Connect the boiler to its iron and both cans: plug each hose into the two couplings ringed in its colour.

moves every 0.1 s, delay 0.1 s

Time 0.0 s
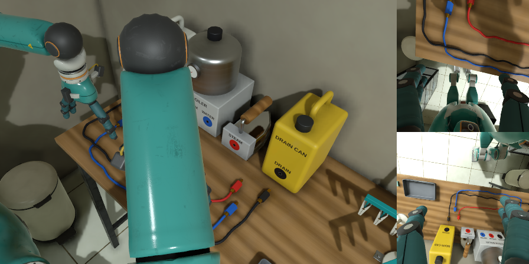C548 R489606323499600500415500553126t500425646i512574647m488574647e494581256 L434647392500600501585501447126t500575645i512426647m488426647e366603418

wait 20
R501501499
R503501498501501501500
R505502498502502501500
R507503497502503501500e503505493
R508505496503503501500e503507491
R509506496503503502500e505510491
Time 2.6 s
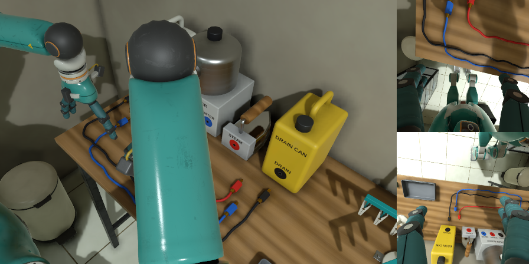C548 R491607322498600503417497555126t500425646i512574647m488574647e496584254 L434647392500600501585500447126t500575645i512426647m488426647e366602418

R510507496504504503500e507512491
R510509497504504503500e509514491
R510511497504503503500e511516492
R510512499504503504500e512518493
R510514501504503504500e512519495
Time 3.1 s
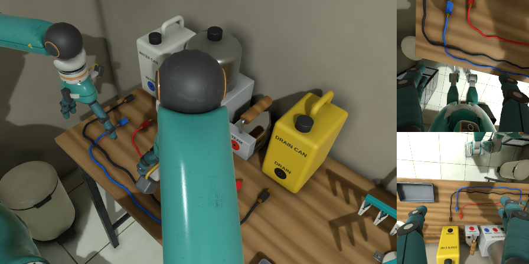C548 R497613320492599511421486560126t500425646i512574647m488574647e502593249 L434647392500600501585500447126t500575645i512426647m488426647e366602418

R509516503504502504500e513520497
R507516506504501504500e515520500
R504517509503500504500e516520504
R501518512502499504500e515519507
R498517515502498504500e515518510
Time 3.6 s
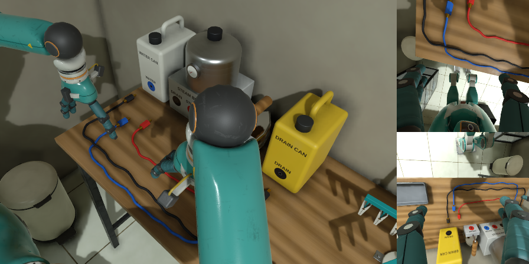C548 R500622325484597517424476560126t500425646i512574647m488574647e510604250 L434647392500600500585501447126t500575645i512426647m488426647e366603418

R496516517502497503500e516518513
R492516519502496502500e515515517
R489514521501495502500e514513519
R486513521500495501500e511508522
R484512521500494499500e510504522
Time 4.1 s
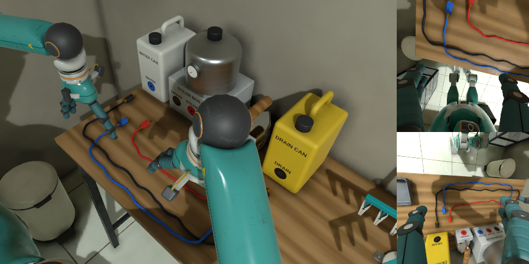C548 R496630334478596518421472554126t500425646i512574647m488574647e518611260 L434647392500600501585501447126t500575645i512426647m488426647e366602418

R481510521500494498500e508500525
R481509520500494497500e506497525
R481507518500494496500e504495524
R481506516499494495500e502491524
R481506514499494494500e501491524
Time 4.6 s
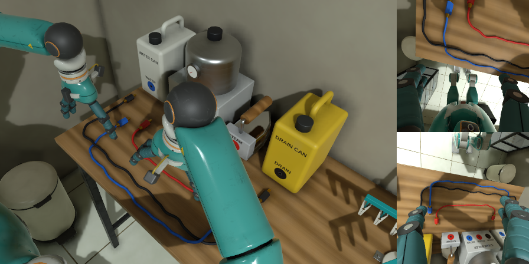C548 R485635344482597515414477545126t500425646i512574647m488574647e521609274 L434647392500600501585501447126t500575645i512426647m488426647e366603418

R482505512499494494500e499488520
R483504510499495494500e497486518
R485503508500496494500e496487516
R487503507500496494500e495487515
R489503505500497494500e494486512
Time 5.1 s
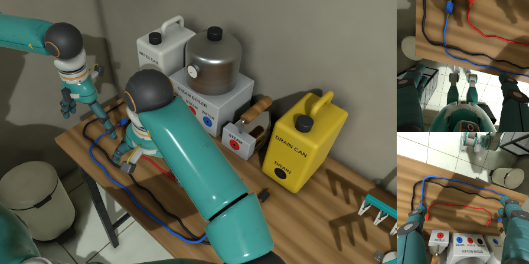C548 R476637350493599512408489536126t500425646i512574647m488574647e519602284 L434647392500600501585501447126t500575645i512426647m488426647e366603418

R491502504500497494500e494487510
R493501503499498495500e495489508
R494501502499499496500e496491507
R496501502500499497500e496492504
R497501501500499498500
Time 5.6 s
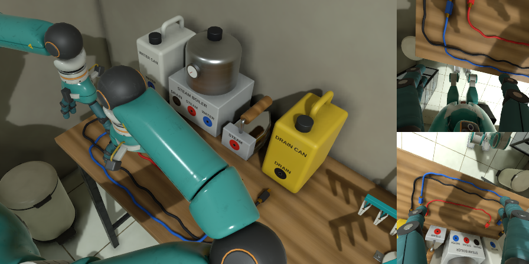C548 R472638352502599511405498533126t500425646i512574647m488574647e516596288 L434647392500600501585501447126t500575645i512426647m488426647e366602418

R498500500500499498500
hold
hold
hold
B502497496
B507492489
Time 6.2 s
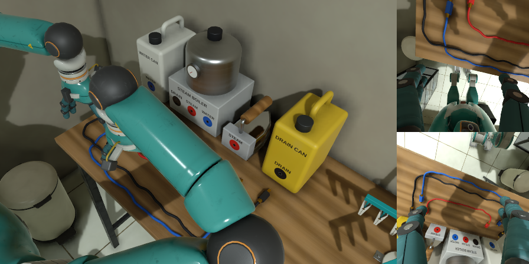C548 R472638352504599511405500532126t500425646i512574647m488574647e516596288 L434647392500600501585500447126t500575645i512426647m488426647e367603418

R502501500 B513485479
B519479470
B523473463
B526469458
B528466454
